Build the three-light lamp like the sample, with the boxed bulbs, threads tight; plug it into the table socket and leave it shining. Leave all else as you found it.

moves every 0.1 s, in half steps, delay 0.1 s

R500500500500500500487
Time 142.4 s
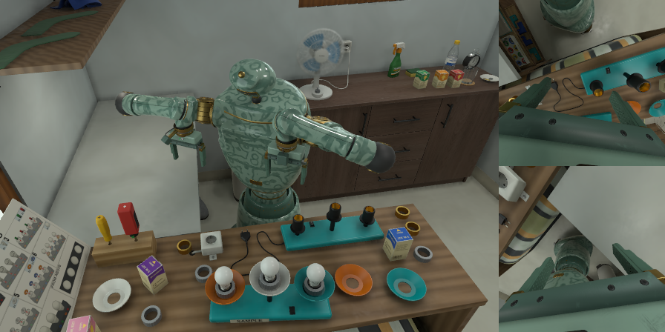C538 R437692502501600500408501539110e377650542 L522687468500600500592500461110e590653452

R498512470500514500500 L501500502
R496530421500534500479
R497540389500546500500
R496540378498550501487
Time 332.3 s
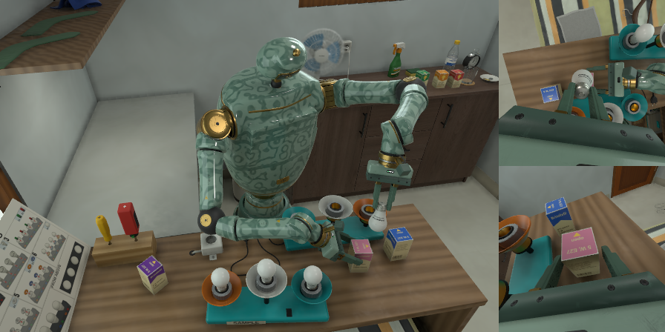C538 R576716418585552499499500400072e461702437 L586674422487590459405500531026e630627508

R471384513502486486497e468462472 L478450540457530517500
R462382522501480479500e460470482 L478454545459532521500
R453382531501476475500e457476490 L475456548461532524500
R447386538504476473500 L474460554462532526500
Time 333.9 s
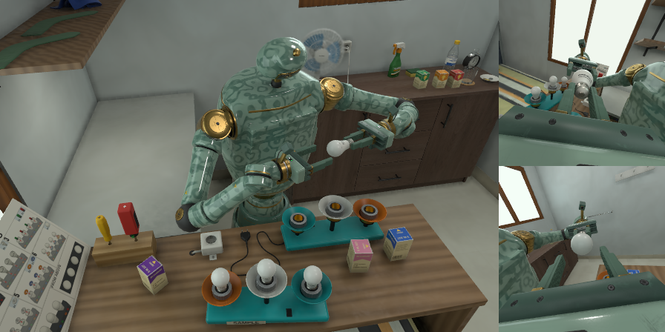C538 R549649451588500548548500412066e446696435 L569649462412500452452500588026e646669552

hold
hold
hold
hold
R528496515499502498495
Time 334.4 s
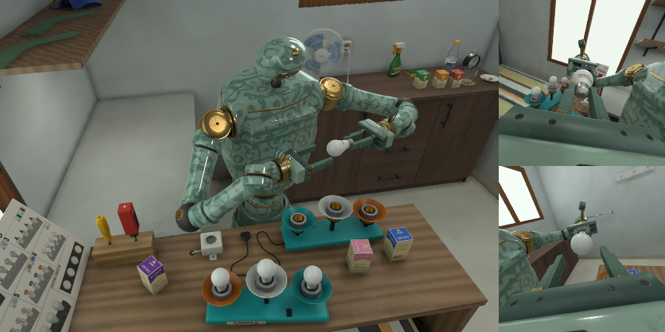C538 R549649451588500548548500412066e447696435 L569649462412500452452500588026e646669552

R555492528501506497492
R558492531
R547494526
R529498517
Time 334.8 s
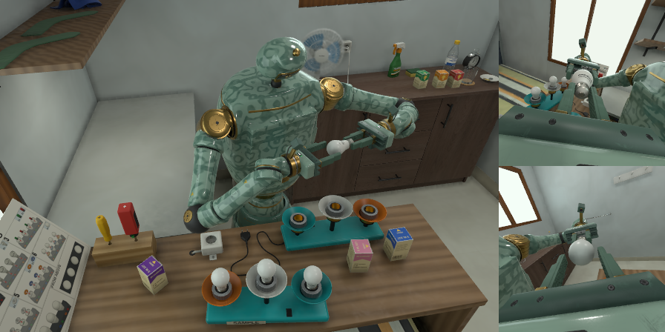C538 R559648456589499545545500411058e457696433 L569649462412500452452500588026e646669552

R516500510
hold
hold
hold
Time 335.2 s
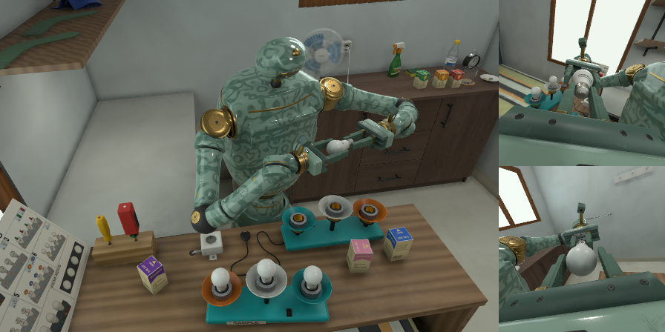C538 R563648458589499545545500411058e459696432 L569649462412500452452500588026e646669552

R498498501500500500487
hold
hold
hold
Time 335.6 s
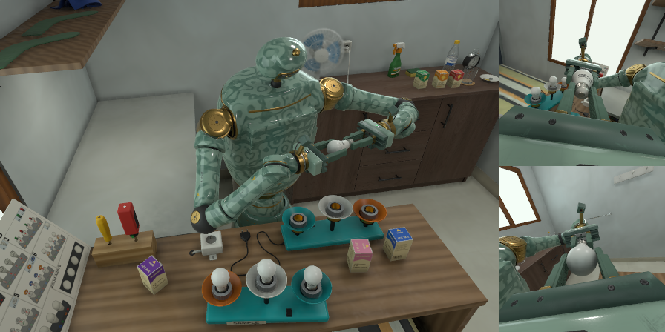C538 R562648458589499545545500411049e459696432 L569649462412500452452500588026e646669552

R500500500499500498495
hold
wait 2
L498498501500500500516
hold
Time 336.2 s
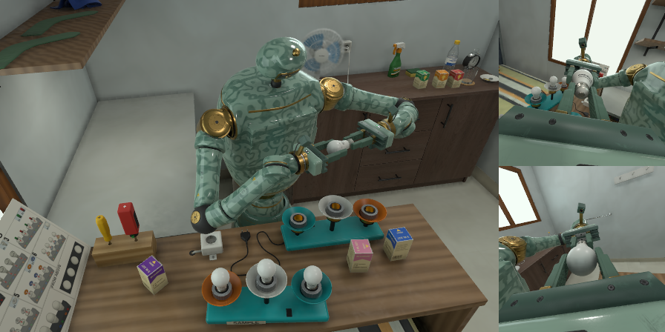C538 R562648458589498545545500411049e459696432 L569649462412500452452500588026e646668552

hold
hold
R485500497499492503500 L513500509
R458504488496478509500 L538498521
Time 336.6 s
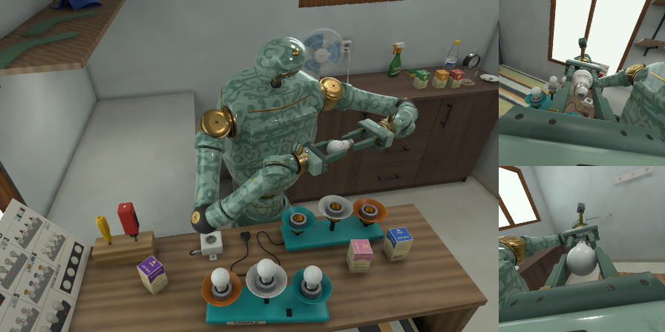C538 R562648458589499546546500411049e458696432 L569649462412500452452500588042e646668553

R446508487490462516500 L539498523
R453510492485444519500e518452469 L520500512
R461512498480434519500e544438462
R462514499478430518500e552426460 L502500499
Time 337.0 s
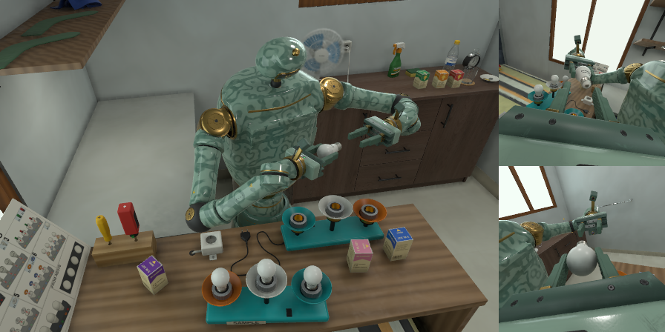C538 R552650455569513571572499431049e460686426 L575649466412500452452500588042e646668559

R459516499477430516500
R461518498473430514500
R463520494471430510500
R464524491471430506500
